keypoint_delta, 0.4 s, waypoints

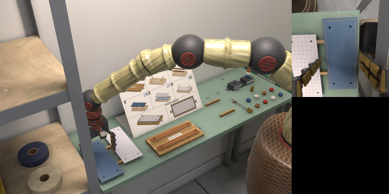R -227 928 938, 1 100 0, -85 1 -52, 110. Base. Camera 975, -2 57 82, 100 4 0

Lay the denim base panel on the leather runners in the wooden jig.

R496526498496500497504500503 B500499501
